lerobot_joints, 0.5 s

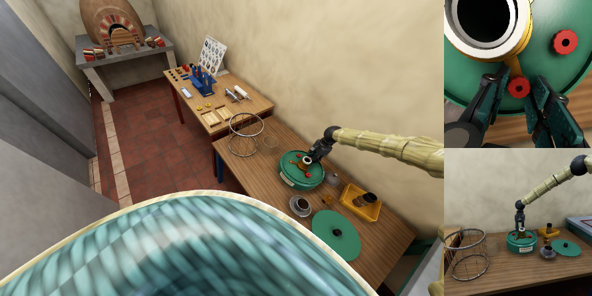R joints 94 10 45 66 -64 -52 -87, 886 -41 818, 0 0 -100, 75 66 0, 33. Torso joints 778. Base. Camera 106 49 1618, 46 40 -79, 66 -75 0
{"j1.pos": 93.6, "j2.pos": 10.5, "j3.pos": 44.6, "j4.pos": 65.7, "j5.pos": -63.8, "j6.pos": -52.0, "j7.pos": -86.8, "grip.pos": 29, "t1.pos": 777.8, "forward.pos": 0.0, "left.pos": 0.0, "turn_left.pos": 0.0}

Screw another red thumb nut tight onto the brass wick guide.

{"j1.pos": 92.5, "j2.pos": 10.9, "j3.pos": 46.6, "j4.pos": 65.9, "j5.pos": -66.4, "j6.pos": -53.1, "j7.pos": -106.2, "grip.pos": 13, "t1.pos": 781.1, "forward.pos": -0.1, "left.pos": 0.0, "turn_left.pos": 0.0}
